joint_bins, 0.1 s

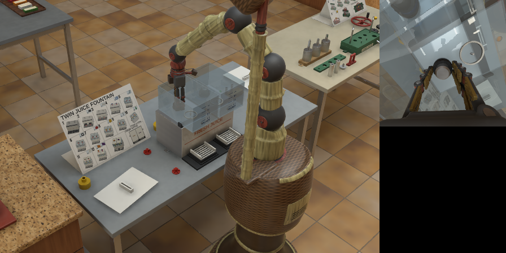R joints -8 6 33 97 0 44 -57, 545 69 228, 0 0 -100, -90 43 0, 54. Torso joints 192. Base. Camera -985 1369 1616, 59 -53 -61, -66 -75 1

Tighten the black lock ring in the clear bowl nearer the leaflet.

128 128 128 128 129 128 154 85 128 128 128 128
